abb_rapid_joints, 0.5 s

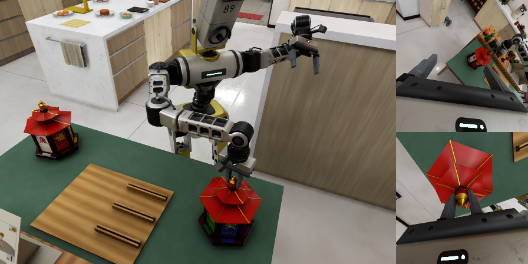R joints 94 20 -88 63 -88 94 99, 558 -120 259, 0 0 -100, -82 -57 0, 28. L joints 108 105 -51 134 -64 79 39, 304 311 496, 74 -32 -59, -15 -94 32, 110. Torso joints 454. Base. Camera 1049 -472 953, -71 31 -63, 37 93 3
T_ROB_R: MoveAbsJ [93.6,19.9,-88.4,63.4,-88.2,93.8,98.6], vmax, fine, tool0;
T_ROB_R: g_MoveTo 28.4;
T_ROB_L: MoveAbsJ [107.8,104.6,-51.2,134.1,-64.1,78.8,39.3], vmax, fine, tool0;
T_ROB_L: g_MoveTo 110.0;
Set_torso [454.5];
Set_base [0.0,0.0,0.0];

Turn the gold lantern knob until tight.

T_ROB_R: MoveAbsJ [93.8,19.1,-88.9,62.0,-88.2,94.2,154.7], vmax, fine, tool0;
T_ROB_R: g_MoveTo 19.5;
T_ROB_L: MoveAbsJ [107.8,104.5,-51.2,134.1,-64.2,78.8,39.3], vmax, fine, tool0;
Set_base [0.1,0.0,0.0];
